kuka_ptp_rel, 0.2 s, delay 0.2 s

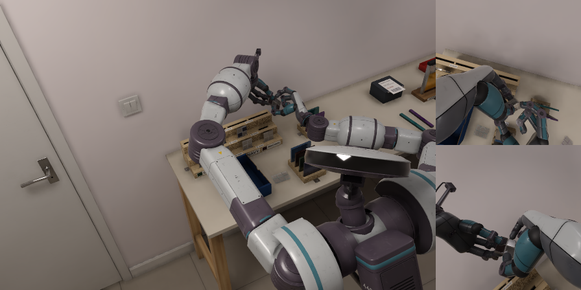R joints 86 54 -65 111 -17 -47 152, 880 -184 250, 75 62 -21, 65 -68 33, 25, tips 25 27 134, 25 88 136, 9 56 79. L joints 132 9 -99 59 108 -72 94, 889 -163 272, -28 -65 -71, -66 -40 63, 7, tips 22 -41 153, 30 -70 155, 6 -68 155. Torso joints 420. Base. Camera -408 534 1361, 70 -23 -67, -41 -91 -11

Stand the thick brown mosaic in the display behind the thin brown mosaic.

R: GRIP(24.3)
R: SET_thumb({thumb_x 0.0, thumb_y -6.0, thumb_z 1.1})
R: SET_index({index_x -1.0, index_y 7.0, index_z 2.0})
L: GRIP(0.0)
L: SET_thumb({thumb_x 0.0, thumb_y -1.1, thumb_z -0.5})
L: SET_middle({middle_x 0.0, middle_y 1.4, middle_z -0.6})
